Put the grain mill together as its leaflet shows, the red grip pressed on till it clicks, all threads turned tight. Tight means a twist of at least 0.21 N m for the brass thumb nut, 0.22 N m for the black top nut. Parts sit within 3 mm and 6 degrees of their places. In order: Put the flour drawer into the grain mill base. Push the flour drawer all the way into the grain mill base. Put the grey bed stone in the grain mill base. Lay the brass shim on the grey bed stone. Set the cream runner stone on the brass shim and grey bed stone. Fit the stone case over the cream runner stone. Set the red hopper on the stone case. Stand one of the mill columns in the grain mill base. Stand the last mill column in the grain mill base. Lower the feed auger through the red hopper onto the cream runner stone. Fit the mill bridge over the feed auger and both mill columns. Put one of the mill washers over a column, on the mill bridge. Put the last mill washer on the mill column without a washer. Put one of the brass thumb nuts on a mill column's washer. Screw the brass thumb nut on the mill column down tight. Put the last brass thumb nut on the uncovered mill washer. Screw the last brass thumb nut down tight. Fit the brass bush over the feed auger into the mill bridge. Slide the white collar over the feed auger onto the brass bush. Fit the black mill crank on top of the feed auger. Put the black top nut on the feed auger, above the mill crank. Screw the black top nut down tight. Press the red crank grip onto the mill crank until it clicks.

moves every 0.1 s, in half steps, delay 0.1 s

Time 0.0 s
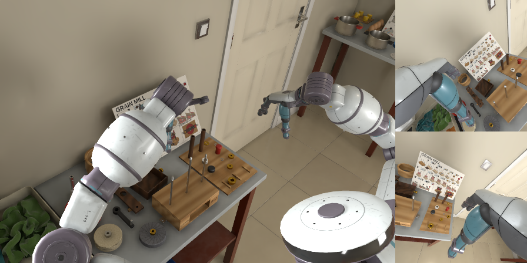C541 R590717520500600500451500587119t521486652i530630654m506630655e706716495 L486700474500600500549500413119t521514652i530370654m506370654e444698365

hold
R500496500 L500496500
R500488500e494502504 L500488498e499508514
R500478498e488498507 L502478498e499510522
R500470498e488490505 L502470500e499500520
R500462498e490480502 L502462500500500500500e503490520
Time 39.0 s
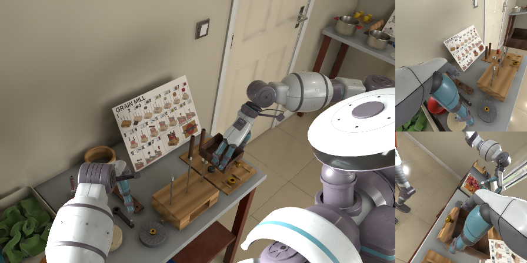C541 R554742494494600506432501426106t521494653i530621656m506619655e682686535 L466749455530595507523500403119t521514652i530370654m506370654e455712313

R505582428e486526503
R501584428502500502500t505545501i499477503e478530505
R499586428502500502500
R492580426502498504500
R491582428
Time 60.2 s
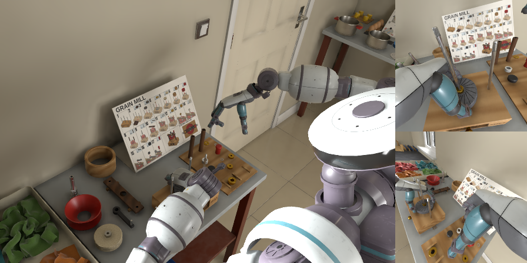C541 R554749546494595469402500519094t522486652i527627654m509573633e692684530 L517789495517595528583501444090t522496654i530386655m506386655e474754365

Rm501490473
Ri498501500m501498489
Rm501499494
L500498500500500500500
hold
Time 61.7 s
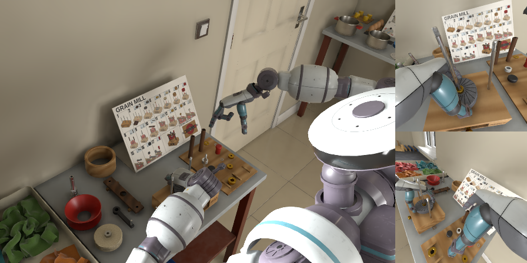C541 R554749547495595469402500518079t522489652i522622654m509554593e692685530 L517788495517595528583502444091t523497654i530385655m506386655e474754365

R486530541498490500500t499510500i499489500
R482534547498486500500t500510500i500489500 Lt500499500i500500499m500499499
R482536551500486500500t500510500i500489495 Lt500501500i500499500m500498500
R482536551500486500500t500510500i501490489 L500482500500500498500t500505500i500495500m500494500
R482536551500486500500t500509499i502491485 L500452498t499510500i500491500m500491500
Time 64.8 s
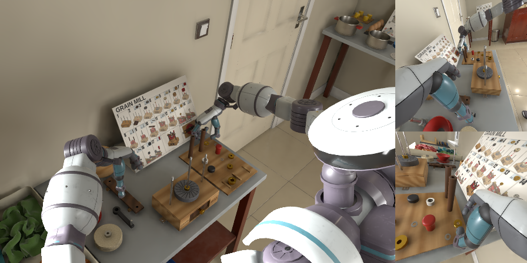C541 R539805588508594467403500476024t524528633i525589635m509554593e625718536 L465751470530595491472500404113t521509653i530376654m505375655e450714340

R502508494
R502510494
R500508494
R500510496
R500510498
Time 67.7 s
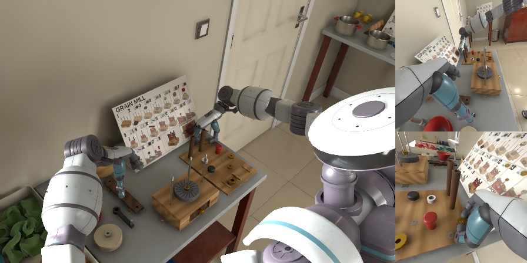C541 R539810587508594467403500476009t525536633i526577635m509554593e625720535 L465751470530595491472500404113t521509653i530376654m505375655e450714340

Rt500502499i500497498m500499496
hold
R500500500t500503499i501496498m500500496
R500488500i501496499m500500496
R500472500m500500496
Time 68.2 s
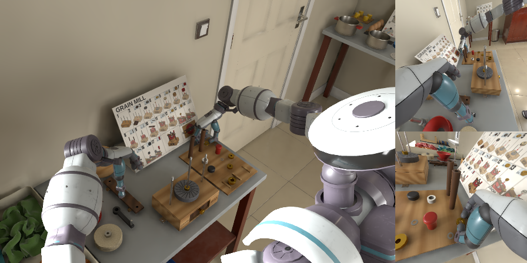C541 R539810587508594467403500476008t525536633i526576635m509554589e625720535 L465751470530595491472500404113t521509653i530376654m505375655e450714340

R498452498500502500500t499502499i500498499m500500496
R498436492500504500500m500501498
R497418486500506500500m500501500
R497404480500508502500e571450517
R495396476500508502500e567446515
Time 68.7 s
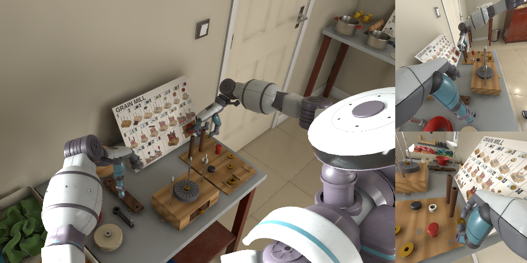C541 R539796585508594467402501479009t524536633i526576635m509555584e635714538 L465751470530595491472500404113t521509653i530376654m505375655e450714340

R495396470498510500500e565450509
R488406453498518500500t501502499i501497499e572456505
R483422435498526500500t501503499i501496499m500500499e582458498
R480440415498534502500e584460494
R477450405498538502500t500504499i501495498m500500498
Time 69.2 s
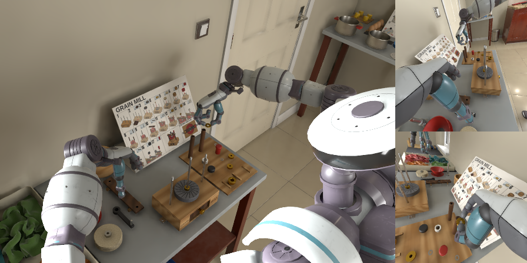C541 R536771574503594467400501493009t525536633i527576636m509555584e654701540 L465751470530595491472500404113t521509653i530376654m505375655e450714340

R477458399498538502500m500500498
R475458399500538502500i500496498
R475460401500538502500m500500499
R475460403498538502500
R475460403498538502500
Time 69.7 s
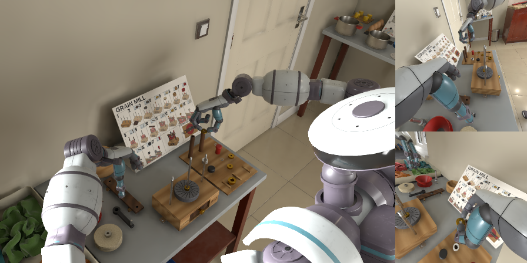C541 R530759549491594468404500527009t525536633i526576636m509555582e671692538 L465751470530595491472500404113t521509653i530376654m505375655e450714340

R475460403498536500500e506502498
R475462403498536500500
R475462401498538500500
R473458399500540500500
R473458399500540500500
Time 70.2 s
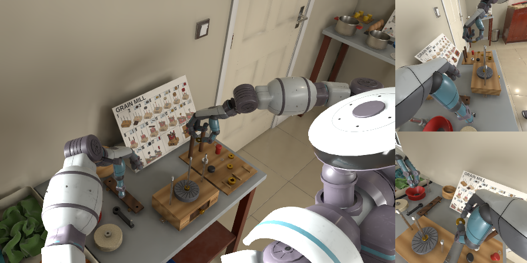C541 R524749523481594472418500557009t525536634i526576636m509555581e672691538 L465751470530595491472500404113t521509653i530376654m505375655e450714340

R473464405500536500500
R476470415500532500500e417510516
R481488433500526498500
R486508449500520498500
R492518468500512498500
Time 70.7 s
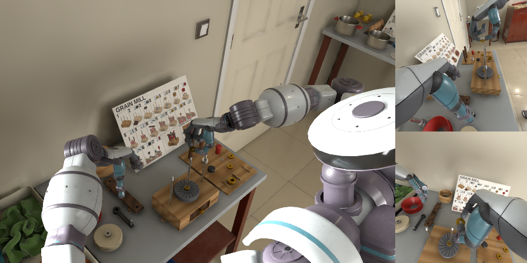C541 R518740500472594479440500580009t525536634i526576636m509555581e654695541 L465751470530595491472500404113t521509653i530376654m505375655e450714340

R497518486500506498500
R500512498
Rt500503499i501497499
Rm500500502
Rm500500503
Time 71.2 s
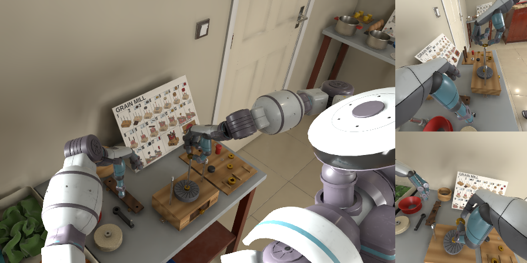C541 R517744496472594481445500583009t525536634i526576636m509555581e649698541 L465751470530595491472500404113t521509653i530376654m505375655e450714340

hold
R502502502
R504504502498500502500
R504506502
R502506500
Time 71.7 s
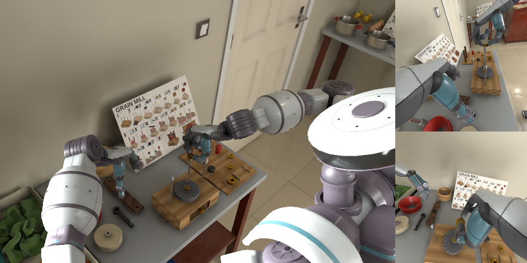C541 R517744496471594480444500583009t525536634i527576636m509555584e649698541 L465751470530595491472500404113t521509653i530376654m505375655e450714340

R500506500
R500508500
R500510500
R500510500
hold
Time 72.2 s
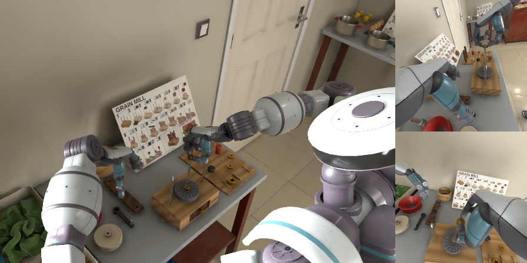C541 R518746496471594480445501583009t525536634i527576636m509555584e650700541 L465751470530595491472500404113t521509653i530376654m505375655e450714340

hold
hold
R500524500
R500548500e500516496
R502564500e502520494
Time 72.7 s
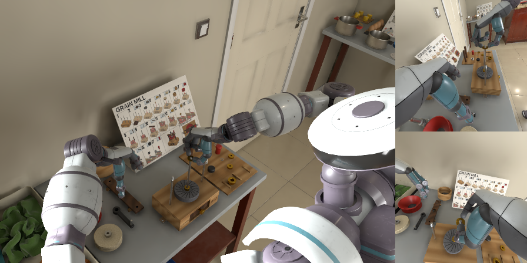C541 R518748496471594480445500583009t525536634i527576636m509555584e650701541 L465751470530595491472500404113t521509653i530376654m505375655e450714340

R500564500
R502568500
R502568500
R500566500
R500566498e496526492
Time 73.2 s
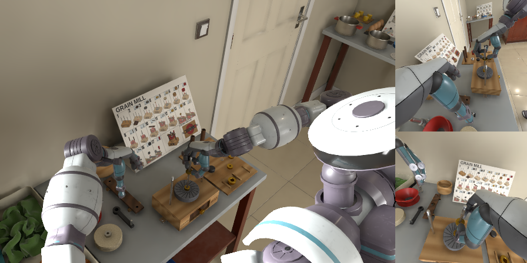C541 R518765496471594480445501583009t524536634i527576636m509555584e651708539 L465751470530595491472500404113t521509653i530376654m505375655e450714340

R502566500502500498500
R500562500
R500552500500500500500
R500540500
R502526500
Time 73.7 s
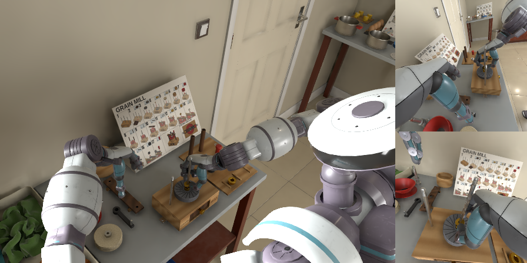C541 R518782496472594480444501583009t524536634i527576636m509555584e651715537 L465751470530595491472500404113t521509653i530376654m505375655e450714340

R500518500
hold
hold
hold
Rt500502500i500499500 L491524488t500503499i500496500m500496500
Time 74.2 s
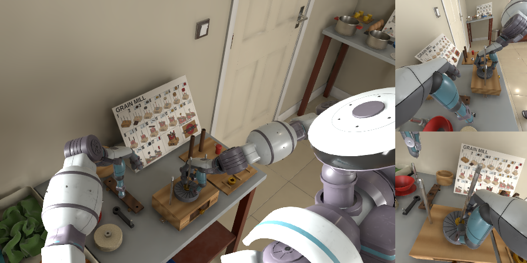C541 R518786496472594480444501583009t524536633i527575636m509555584e651717536 L465751470530595491472500404113t521509653i530376654m505375655e450714340

Rt500500501i500499500 L481550477t500505499i500495499m500494500
Rt500499500i500501500 L470574465500498498500
L466584460
Rt500498500i500502500 L464592456500498498500e512522461
R500496500t500498500i500502500e498492502 L464592458498498498500e512518467
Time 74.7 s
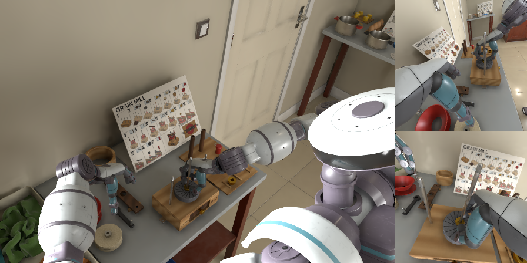C541 R518786496472594480444501583010t524535634i527576636m509555584e651718536 L459768462531595492473500404119t521514652i530371654m505370655e452719334

R500472500t500495500i499506500e498480506 L464592458498496498500e515520471
R500442500t500493500i498510500m500500504e498472510 L466590458e515524473
R500420500m500499506e499464512 L468590457500498498500e515524477
R500406498t500498500m500500506e499458514 L470580461
R496392500m500500504e495452514 L477556473
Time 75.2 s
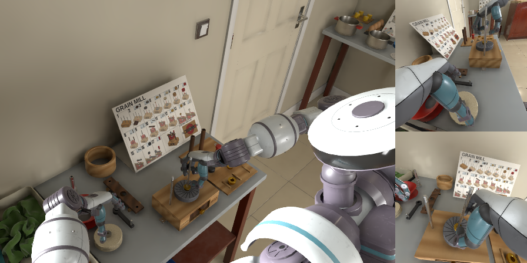C541 R518773496471594481445500583022t524528634i525587636m509554589e651712538 L450791451533594492475500403119t521514652i530371654m505370655e456725327

R498390500e495450514 L487536483
R498386502e495446514 L496514494
R502394506500498500500m500500501e501448512
R509420522500486500500e530452505
R516450539500472498500 L500500500
